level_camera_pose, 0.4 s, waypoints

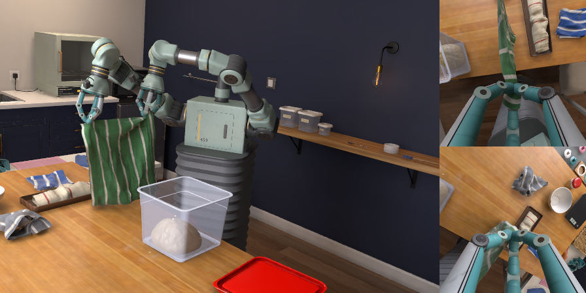R -423 334 1490, -19 96 -19, -80 -4 60, 0, tips 0 -9 146, 4 1 143, -6 6 145. L -252 333 1665, -17 97 -18, -91 -9 40, 0, tips 0 9 144, 6 0 143, -8 -4 144. Base. Camera 1579, 2 25 97, 100 -9 0
R394584623481596481420496560000t500500500i500500500m500500500 L437583666483597482409491540000t500500500i500500500m500500500 B500500500

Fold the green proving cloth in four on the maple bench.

R391579626480596481420496560000t500509495i493497496m509492494 L434579670483597483409491540000t500492496i489503494m512506493
